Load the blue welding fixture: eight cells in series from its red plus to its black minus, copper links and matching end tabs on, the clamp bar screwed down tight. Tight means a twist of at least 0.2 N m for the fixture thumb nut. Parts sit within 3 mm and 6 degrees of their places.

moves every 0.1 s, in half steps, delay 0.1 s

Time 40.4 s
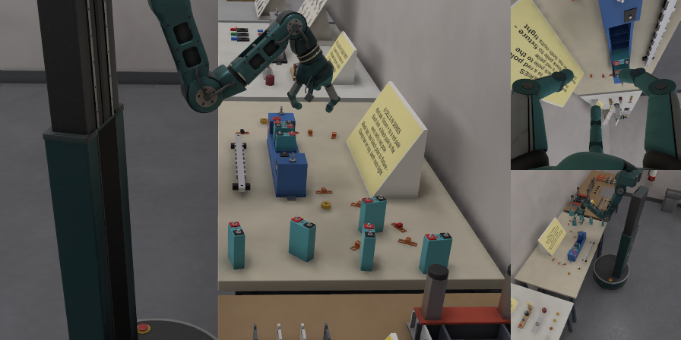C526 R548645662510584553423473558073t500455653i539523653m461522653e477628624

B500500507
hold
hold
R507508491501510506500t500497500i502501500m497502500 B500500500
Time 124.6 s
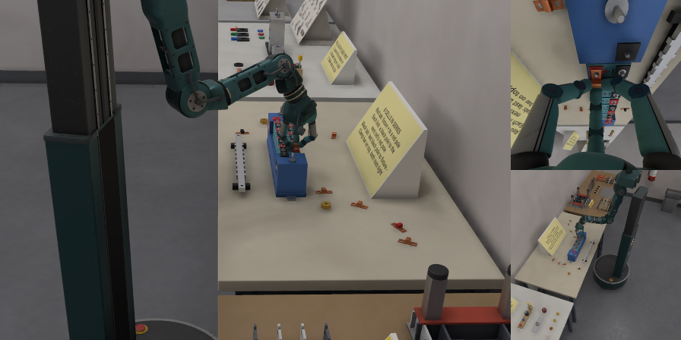C526 R539681672500594533412484546008t500484652i515509652m496502650e468633625

R500500500t500498500i502501500m498501500
R500496500t500497500i502501500m497502500
R500482500t500497500i503502500m496502500
R502468500500502500500t500499500i502501500m494503501
R513460492493506509500t500498500i503502500m490506501
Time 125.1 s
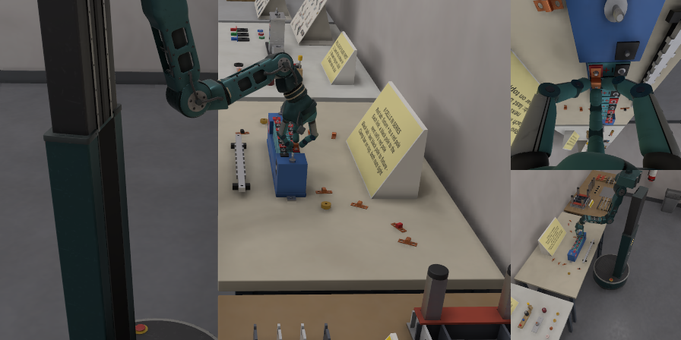C526 R539679672500594533413484546014t500481652i517510652m493504650e469632626

R528460482483512519500i501501500m490506501
R544464469472520530500i500500501m492504501
R553470462465526539500
R555472460464528542500m498501501
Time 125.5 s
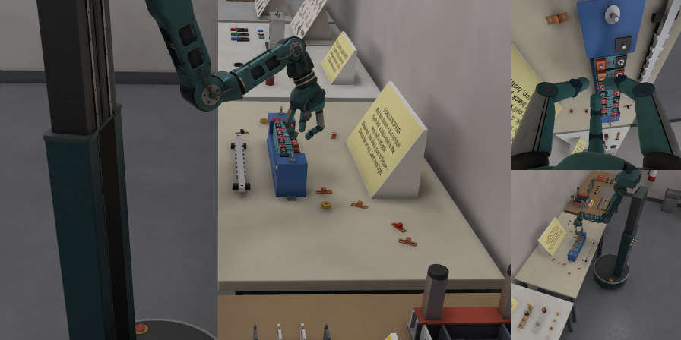C526 R545671667488597521421478558024t500480652i519511653m483510652e486626634

R548474459467524537500i499500500
R543474459470520533500
R537472462472518528500
R530474467477514520500
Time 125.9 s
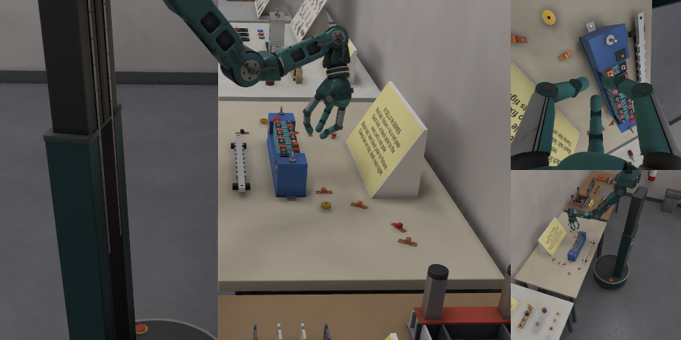C526 R555665657462592501441475577025t500480652i518510653m482510652e507611642

R521482475484508513500
R510492486491504507500
R503498495
hold
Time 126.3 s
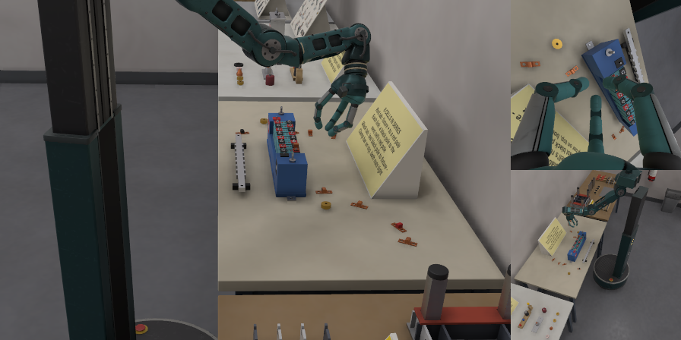C526 R558662654456590495446478581025t500480652i518510653m482510652e513604643

hold
R500502500
R500512500e498514500
R500526500e498528500
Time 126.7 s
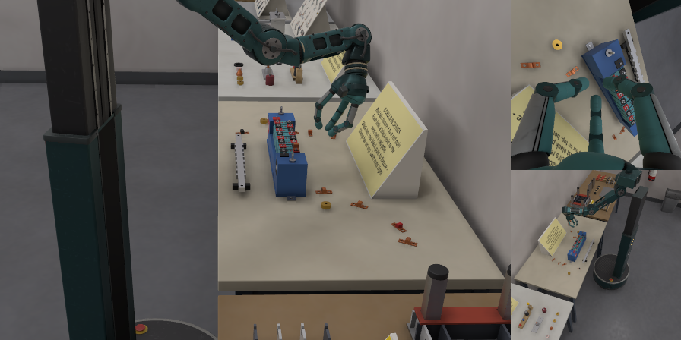C526 R558663654456590495446478581025t500480652i518510653m482510652e513605643

R500538500e498540500
R500546500e500544500
R500556500e500546500
R500556500e500544500
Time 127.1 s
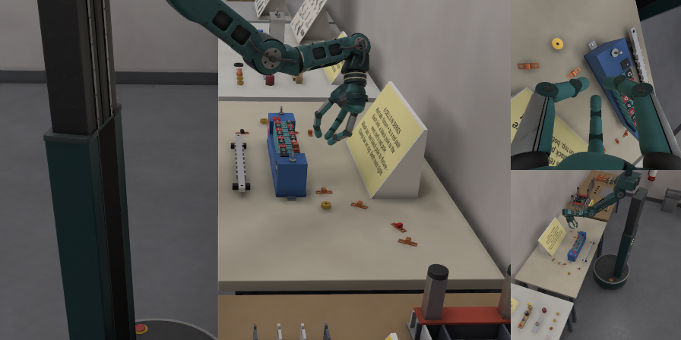C526 R557671654456590495446478581025t500480652i518510653m482510652e513614643

R500548500e500544500
R502542500e500544500
R500542500e498546500
R500542500e498546500
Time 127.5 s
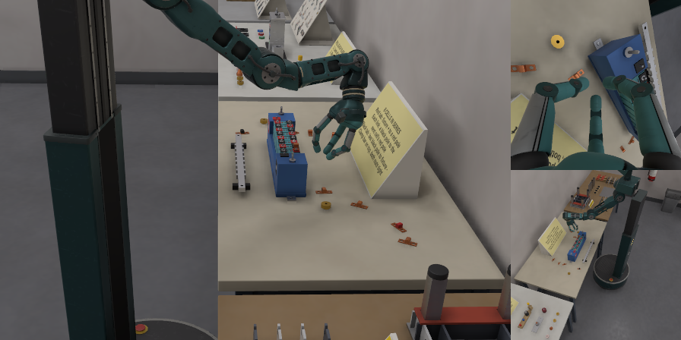C526 R558682654456590495446478581025t500480652i518510653m482510652e513623643

R500544500e498546500
R500546500e500546500
R500544500e500546500
R500544500e500546500
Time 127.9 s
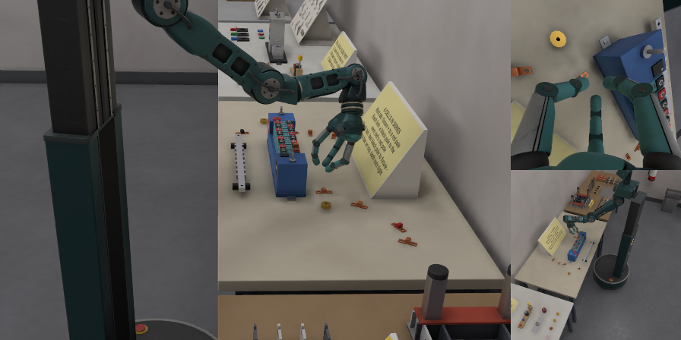C526 R557691654456590495446478581025t500480652i518510653m482510652e513633643

R500544500e500546500
R500540500e498546500
R500528500e498542500
R500514500
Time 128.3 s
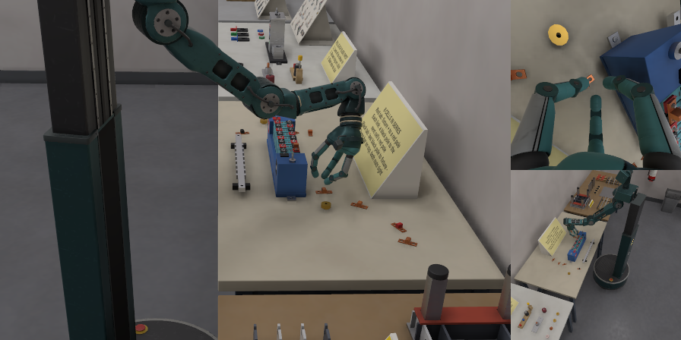C526 R558700654456590495446478581025t500480652i518510653m482510652e513642643

hold
hold
hold
hold
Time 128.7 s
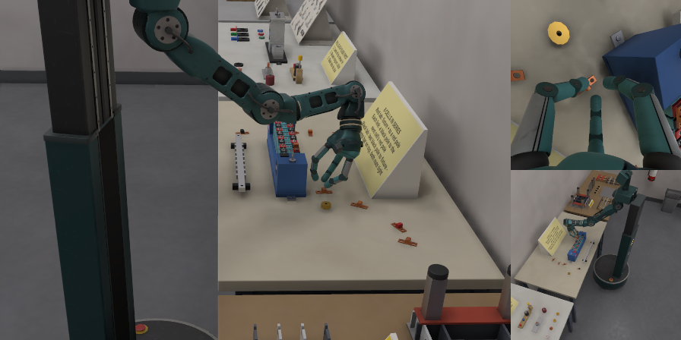C526 R558701654456590495446478581025t500480652i518510653m482510652e513643643

R500514500
R498526498500502500500
R498530498
R500524498500502498500t500502500i497498499m502499500
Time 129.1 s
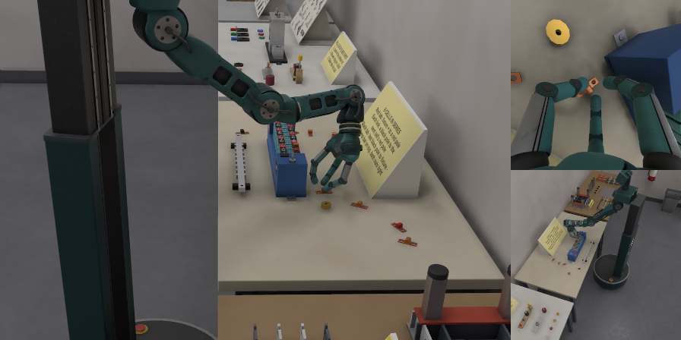C526 R557705654456590496447478582025t500480652i518510653m482510652e513643643

R500516500t500504500i495497499m504498500
hold
Rt500504500i496498500m504498500
R500502500t500504500i496498500m504498500
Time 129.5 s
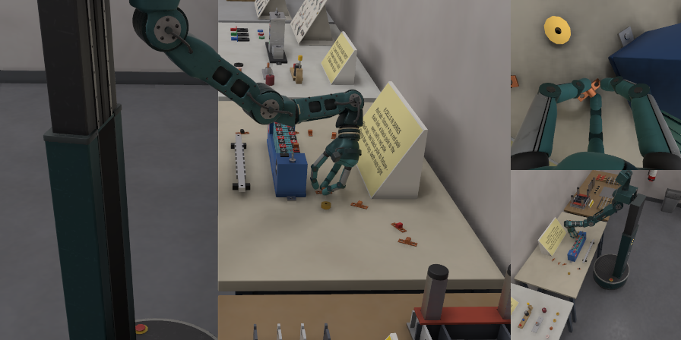C526 R557707654457590496447478582016t500483652i513508652m485509653e513643643

Rt500499500m501500500
Rt500498500i496498500
Ri496498500
Ri496498500
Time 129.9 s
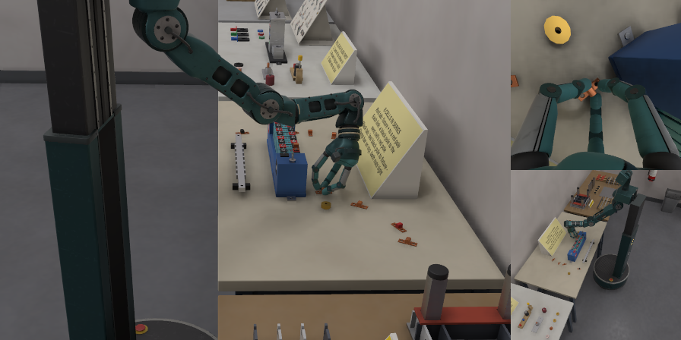C526 R557707654457590496447478582012t500483652i509505652m486508653e513643643

Ri496498500
Ri496498500
Rt500501500i498499499m503498499
Rt500504498i495497496m507496496
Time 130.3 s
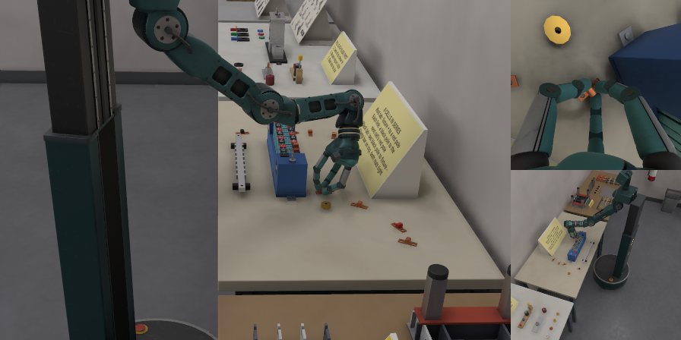C526 R557707654457590496447478582010t500483652i506503652m486508653e513643643

R500500500t500508497i491495493m512493494
R500490500t500509496i491495493m512493493e502488500
R500474500i492496495e502470500
R500458500i493496496e502456500
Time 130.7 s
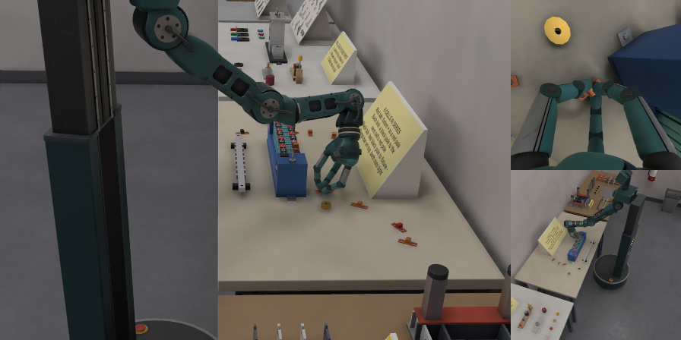C526 R557704654457590496447478582005t500484651i503502649m488507652e513640643

R500452500i494496496e502454500
R500452500e500454500
R500462500e502458500
R500478500e502474500
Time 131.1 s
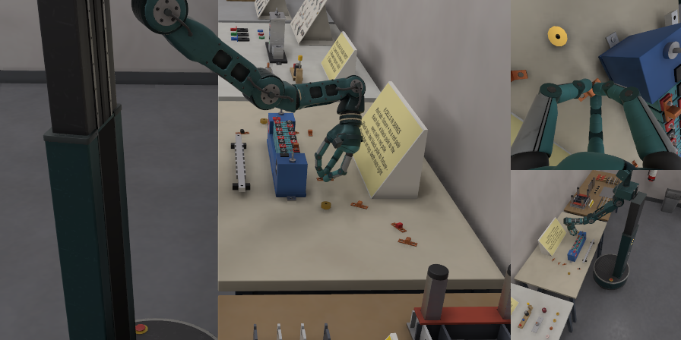C526 R557695654457590496447478582005t500484651i503502650m488507652e513631643

hold
hold
hold
hold
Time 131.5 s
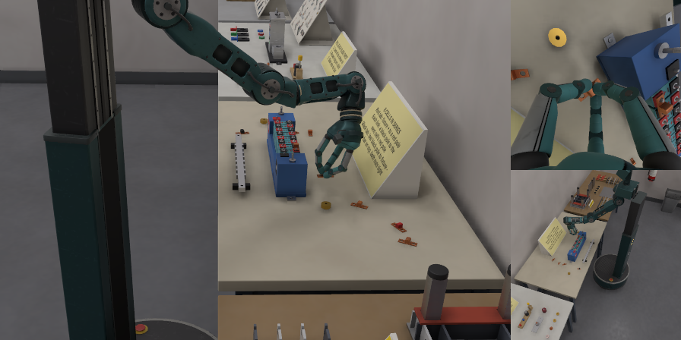C526 R557694654457590496447478582005t500484651i503502650m488507652e513630643

R499482508500494500500
R497466521502488500500i495496497m510493494
R491454546503470495500
R484450573503452495500
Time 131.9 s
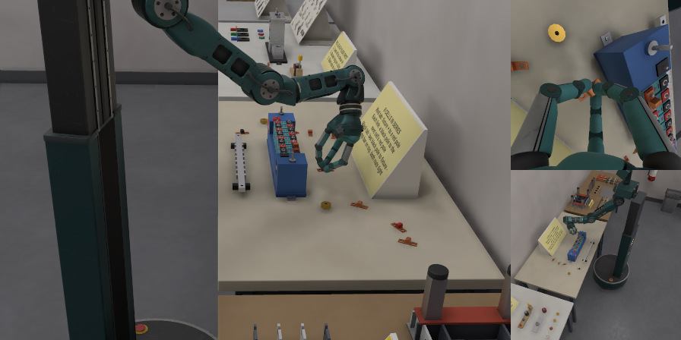C526 R557688658459591493438478575006t500484651i503502650m488507652e511631646

R470444597503436495500t500509496i495496496m510493494
R458442613503422495500i495496496m510493494
R440448616502414498500i495496497m510492494
R430454613498410500500i495496497m510492494
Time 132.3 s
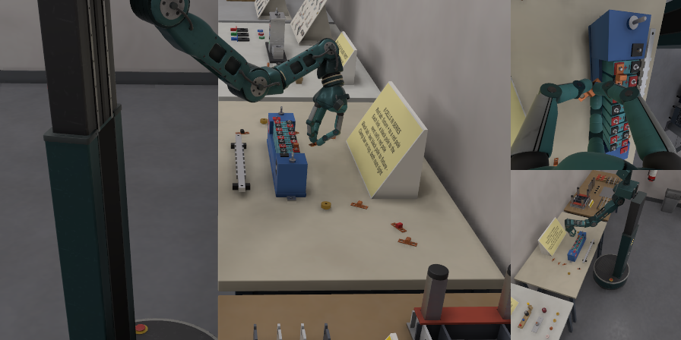C526 R549677680471592475408480532005t500485651i503502650m488507652e501633657

R421468607496410503500i495496497m510492494
R420482601496410503500i495496497m510492494
R425500584494422503500i495496497m510492494
R437510566494436501500i495496497m510492494
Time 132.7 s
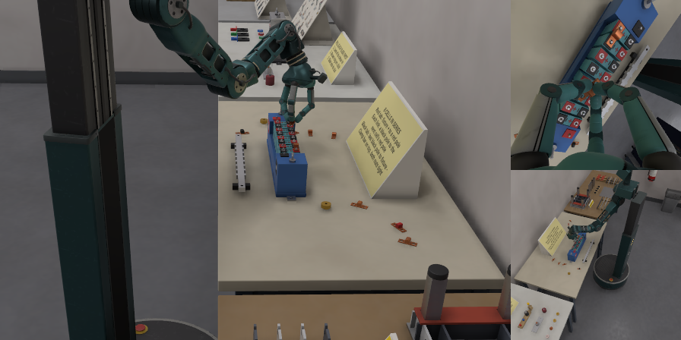C526 R533673701492591458406478472005t500485651i503502650m488507652e487635666

R460520542498460500500i495496496m510492494
R479526521500478500500i495496496m510492494
R493518507500492500500i495496496m510492494
Ri496496497m510492494
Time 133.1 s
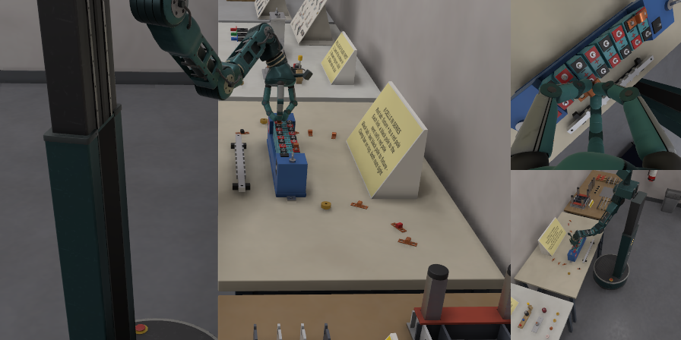C526 R527677706501590456414478454005t500485651i503502650m488507652e482637667

R502500500i496496497m510492494
Ri496496497m510492494
Ri496496497m510492494
Ri496496497m510492494
R500502500i496496497m510492494
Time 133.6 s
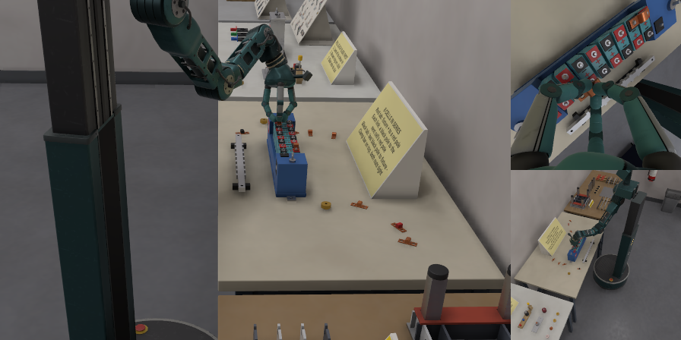C526 R527677706501590456414478454005t500485651i503502650m488507652e482637667

R500506500t500509495i496496497m510492494
R500510500i496496497m510492494
R500512500i496496497m510492494
R500512500502500498500i496496497m510492494
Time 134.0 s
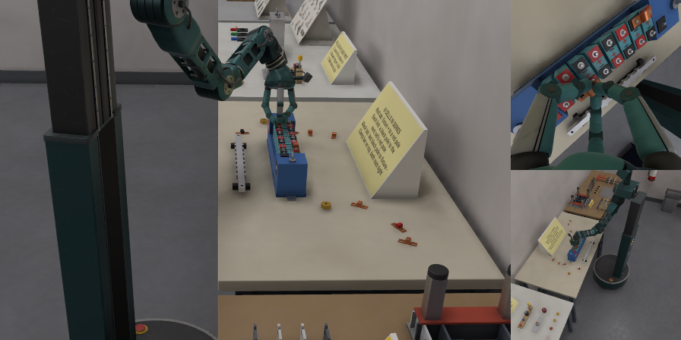C526 R527679707501590456414478454005t500485651i503502650m488507652e482637667

R500512500i496496498m510491494
R500510500i496496498m510491494
Ri496496497m510491494
Ri496496497m510491494
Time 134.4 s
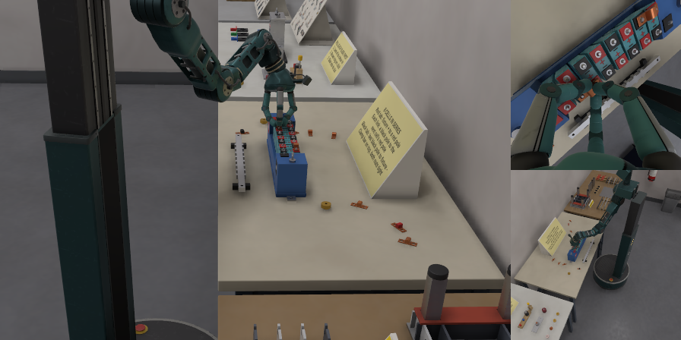C526 R528681707502590457414479454005t500485651i503502650m488507652e481638666

Ri496496497m510491494
Ri496496497m510491494
Rt500505498i498498499m505495497
R500502500t500499500i499500500m501500500
Ri501501500m499500500
Rt500499500i502501500m499501500
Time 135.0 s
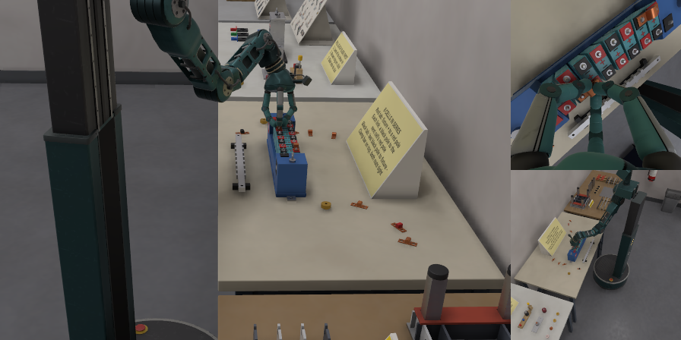C526 R528681707502590457414479454007t500484651i504502651m487508652e481638666

R500500500t500498500i502501500m498501500
Rt500497500i503502500m498501500
R500490500m497501500
R500474500t500499500i504502500
R505460493500508498500t500498500i510506501m498501500
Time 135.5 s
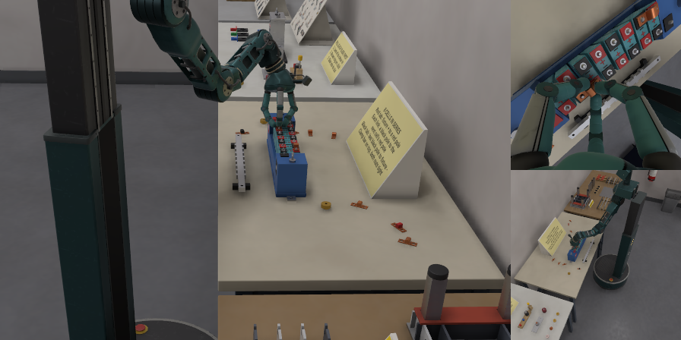C526 R528679707502590457414479454014t500480652i507504650m484509652e481638667

R515456480501520492500t500500501i510506502
R529462461504540483500
R544476443508560475500t500500501
R556490429511574468500
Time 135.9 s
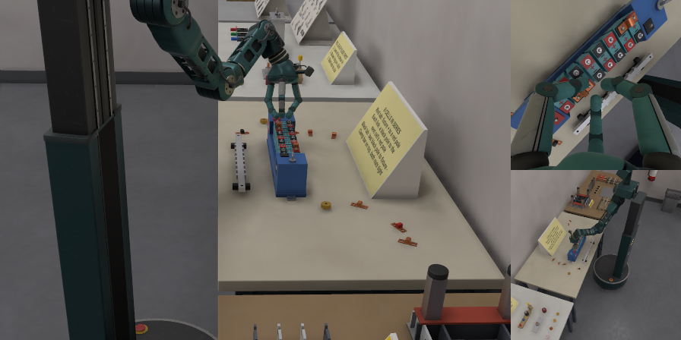C526 R533671699500592460403491478023t500480652i517510652m483510652e484638665

R559502421513578464500i501501500
R560510416513580462500m499500500
R560516414514582459500
R562522410516582459500
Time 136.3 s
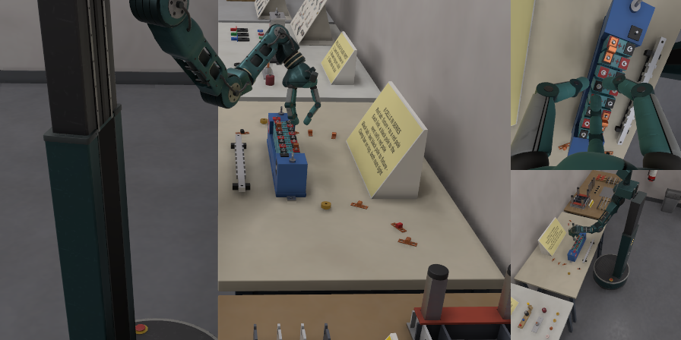C526 R544672685503595468405513529024t500479653i518510652m482510652e488641658

R561528406518580459500
R560534402522580460500
R560538400526580460500
R556542403529578461500
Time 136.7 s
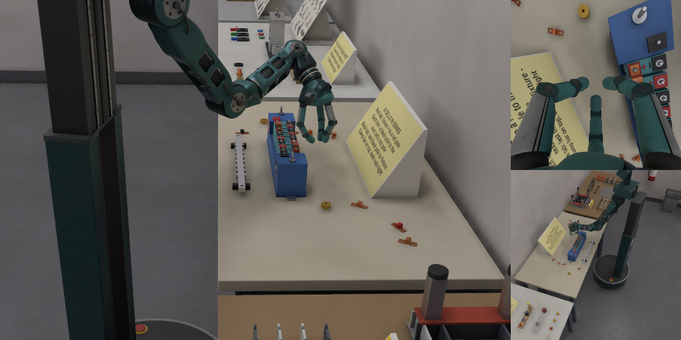C526 R558678665515596478445527579024t500479653i518510652m482510652e492644648

R555546405531578465500
R555548409534580467500
R555548417536580468500
R552548430534582473500
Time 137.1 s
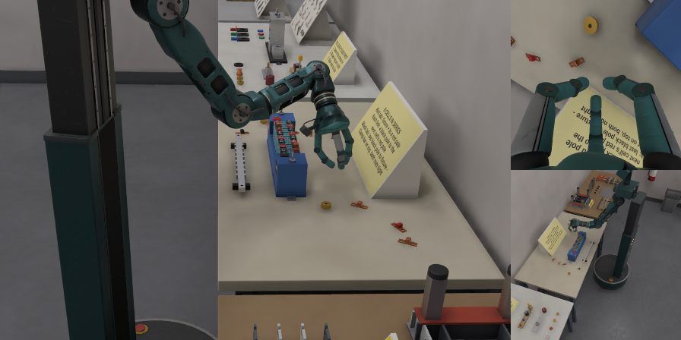C526 R571690644531594489511509599024t500479653i518510652m482510652e497645638

R550546444533584477500
R545540461530582481500
R536532481522578485500
R521524495514566488500
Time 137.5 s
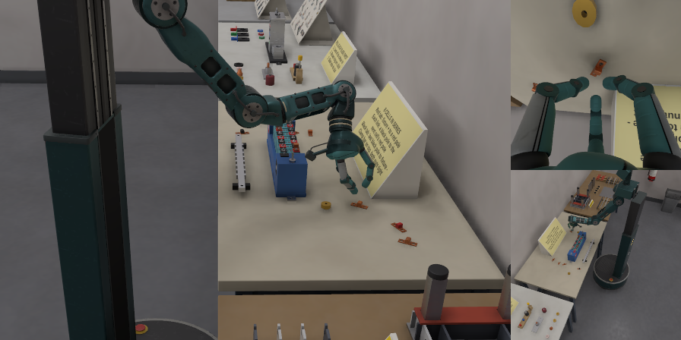C526 R580698635537592489559486580024t500479653i518510652m482510652e508638634

R510516501506548489500
R504510499501528492500
hold
R500500500500502498500
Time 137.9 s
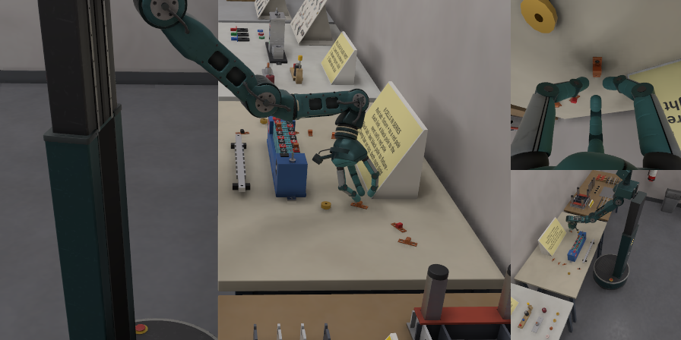C526 R582701634539590480579479558024t500479653i518510652m482510652e512635635

hold
hold
R501512504
R501524504502498500500
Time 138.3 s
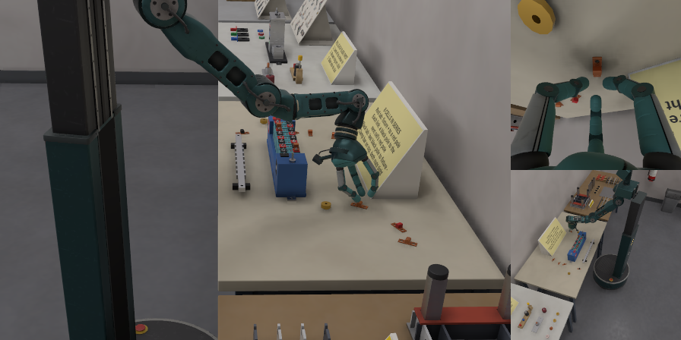C526 R582701635539590480579478558024t500479653i518510652m482510652e512635635

R501528504
R500524500t500503500i498499500m502499500
R500514500t500505500i496498500m504498500
R500506500t500505500
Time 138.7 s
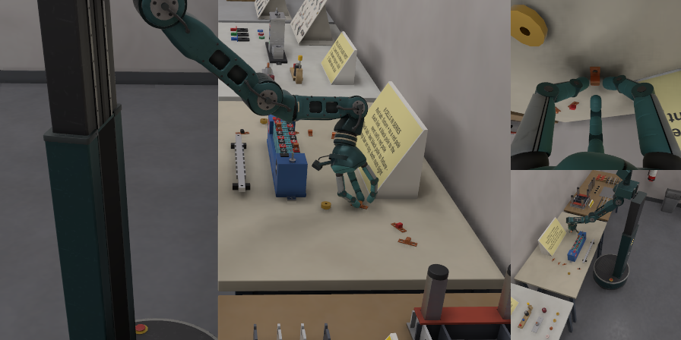C526 R582707635539590481578478558022t500481653i517510652m483510652e513634636

Rt500505500i496498500m504498500
Rt500501500i500500501m504498500
Rt500499500m504498500
Rm504498500
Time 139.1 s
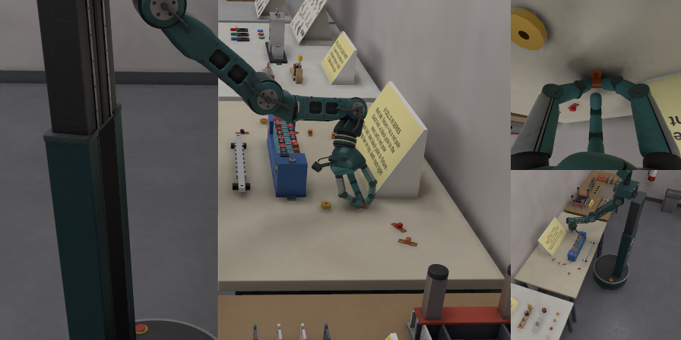C526 R582707635539590481578478558015t500485653i515509653m487507652e513633636

Rm504497500
Rm504497500
Rm504497500
Rm505497500
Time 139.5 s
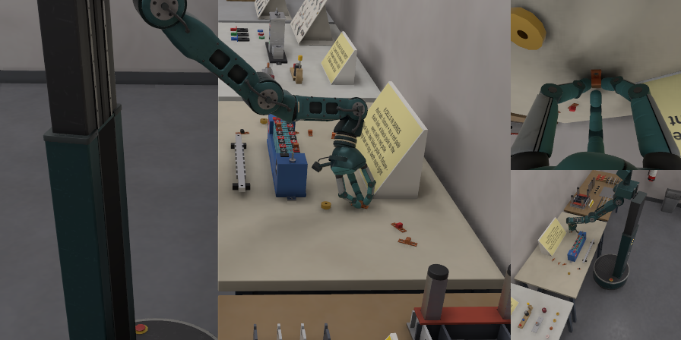C526 R582707635540590482578478558011t500484652i515509653m492505653e513633636

Rt500502499i497498498m502499498
Rt500506498i492495496m506497496
R500500500t500509496i487493493m509495493
R500486500t500510496i487492493m509495494
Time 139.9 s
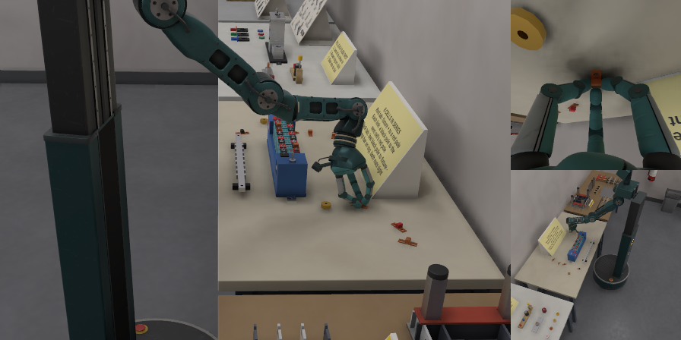C526 R582707635539590481578478558007t500485652i514508652m496502651e513634636

R502472500500498500500
R502462500511486504500m507496496
R502460502522470509500
R493462509521454507500
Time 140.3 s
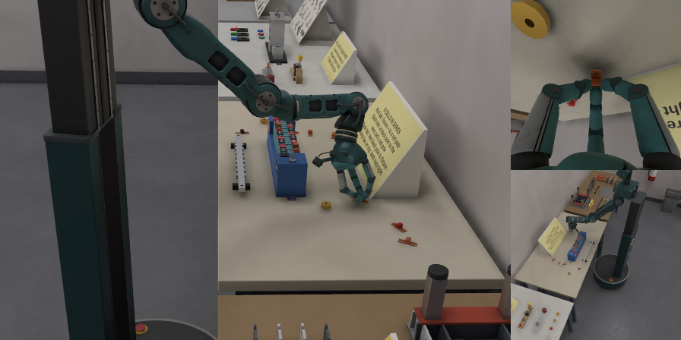C526 R582701636538592489575476562005t500486652i513508652m497502650e510637633

R479466519516440500500
R460464542506428497500
R449456566497420496500
R440450588492414497500
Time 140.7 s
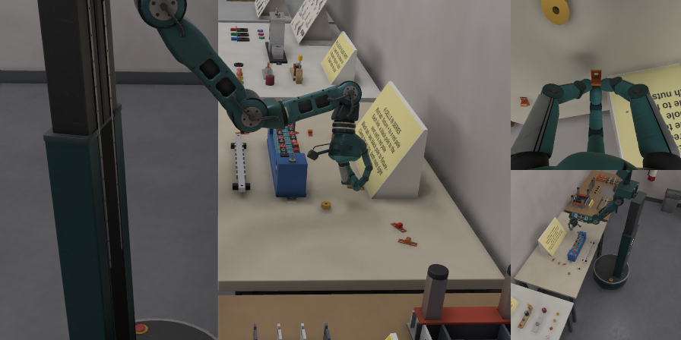C526 R575692645535592517533471590005t500486652i513508652m497502650e499646631

R436448598490414497500
R430446603492416497500
R428448602493418497500
R424452600497420496500
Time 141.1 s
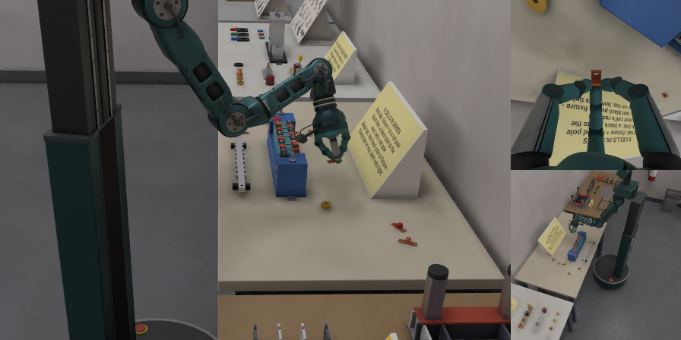C526 R562682664525593528481477595005t500486652i513508652m497502650e490649636

R417456597501420496500
R408466590505420493500
R405480583505424495500
R409492568508434497500
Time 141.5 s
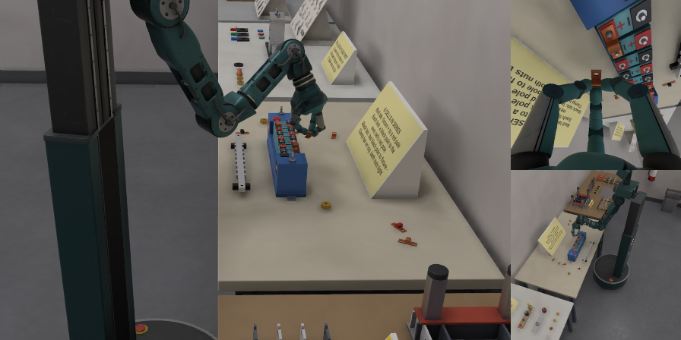C526 R544674684510592538431479569005t500486652i513508652m497502650e481652639

R423504554508446497500
R448518532506466499500t500509495i489492494m506496496
R472526516504482499500i489492494m506496496
R489520508i489492494m506496496
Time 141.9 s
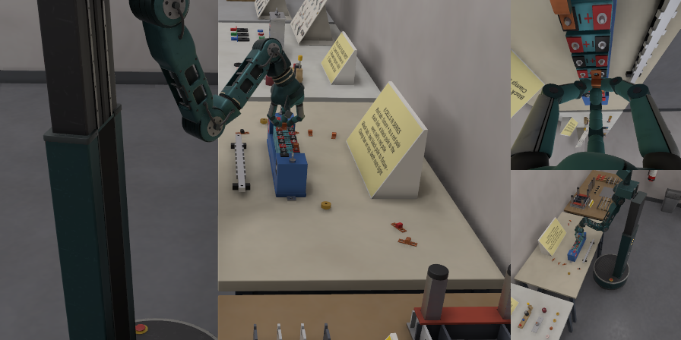C526 R529676694498590543411478541005t500486652i513508652m497502650e475655637

Ri489492493m506496496
R500500500500500502500i489492493m505496496
Ri489492493
Ri489492494
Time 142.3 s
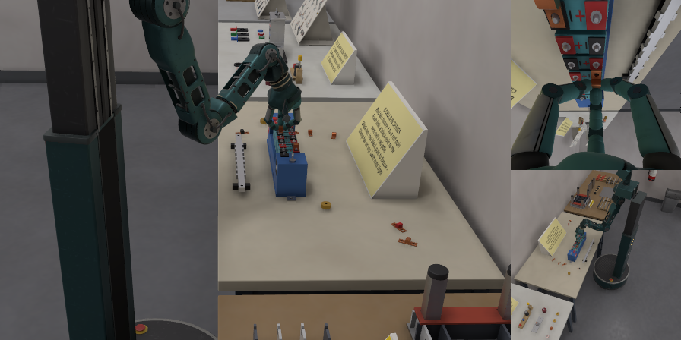C526 R528677694497590543411477540005t500486652i513508652m497502650e475655636

Ri489492494
R500504498i489492494
R500506498502498500500i489492494
R499508496t500510495i489492494
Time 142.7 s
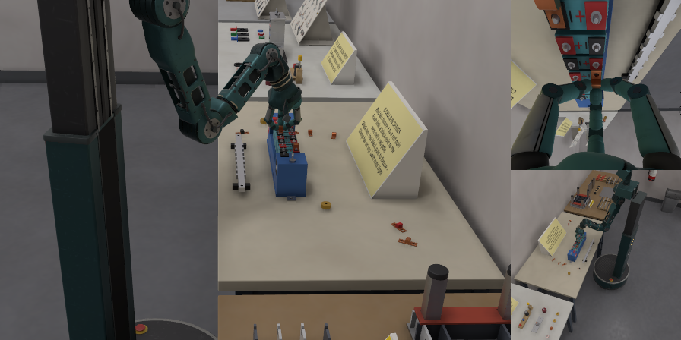C526 R528677694496590543411477540005t500486652i513508652m497502650e474655636

R502508498502498498500i489491494
R502512498i489491494
R500516498i489491494
R500512500i489491493m505497497
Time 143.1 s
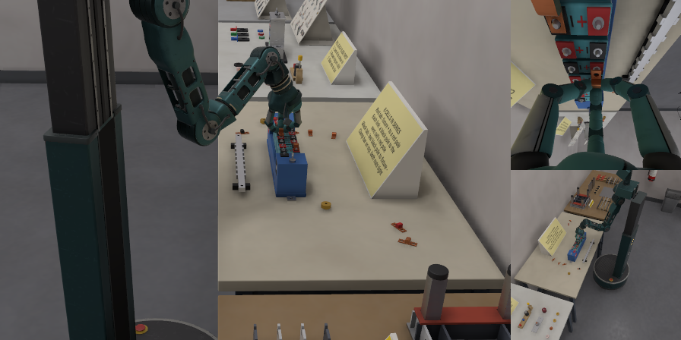C526 R529680694497590544411478539005t500486652i513508652m497502650e473656634

Ri489491493
Ri489491493
Ri489491494
Rt500507497i492493496m504497498
R500500500t500502499i497498499m501499499
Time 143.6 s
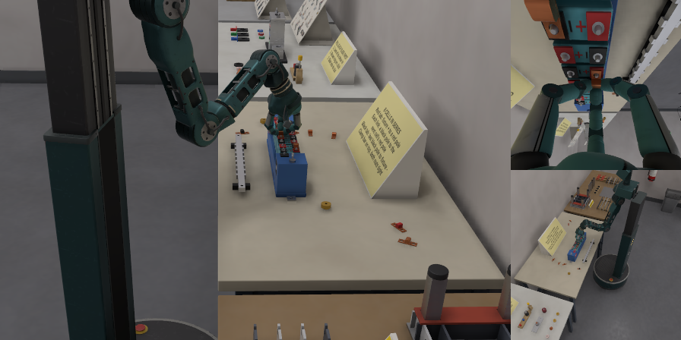C526 R529681694497590544411478539006t500486652i513508652m497502650e473656634

R500502500t500499500i501500500m499500500
Rt500499500m499501500
Rt500498500i501501500m498501500
R500500498t500498500i502501500m498501500
R500496500t500496500i504502500m496502500
R500482500
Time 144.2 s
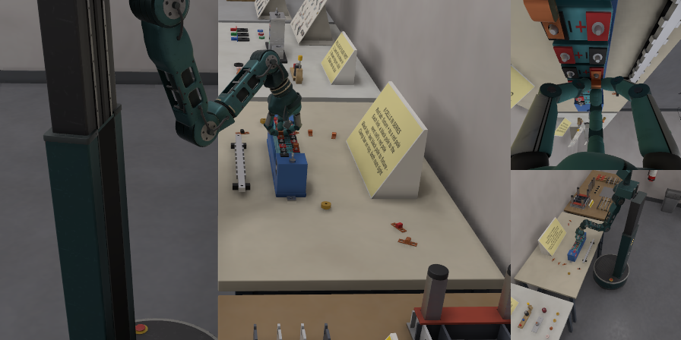C526 R528681694497590544411478539011t500483652i516509653m494503650e473656634

R502466498t500499500i501501500m495503501
R516458484498502498500t500499500i501500500m491505502
R537460466493504495500m491505502
R564470442489508492500
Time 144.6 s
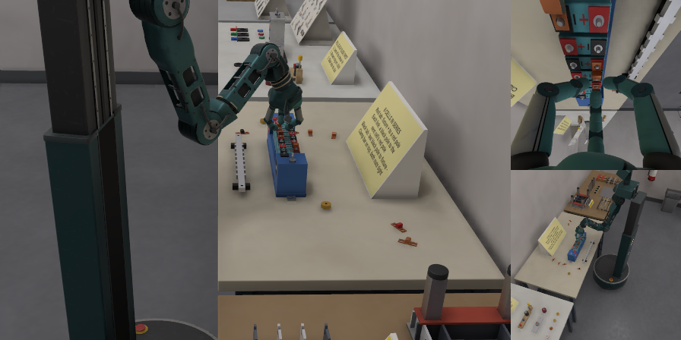C526 R532673690499591542411480541021t500480652i518510653m486508652e477654636

R579484422484510488500
R586500409482512488500m498501500
R585514403480512489500
R582524401480510489500
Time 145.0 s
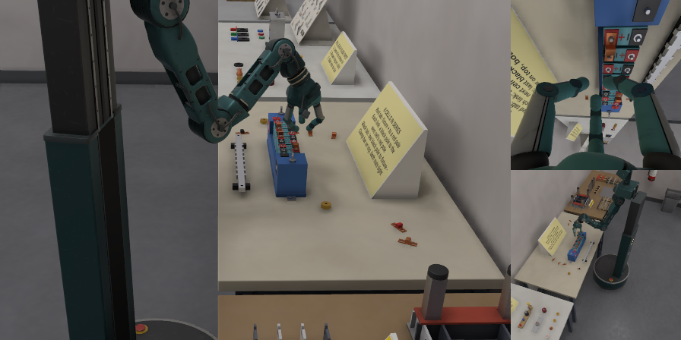C526 R550672672509595531413492549024t500480652i518510653m482510652e483653634

R579530402480508489500
R578534400480506491500
R576536400480506491500
R574538398480504491500
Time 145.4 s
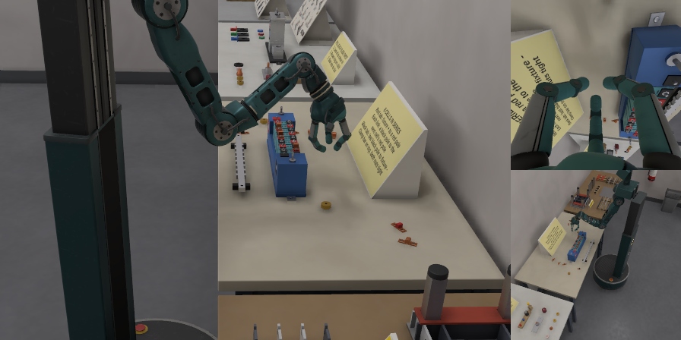C526 R565678653515597519415503553025t500480652i518510653m482510652e487652629

R572538398480504491500
R572538398480502489500
R570538399480500489500
R569540395480498491500
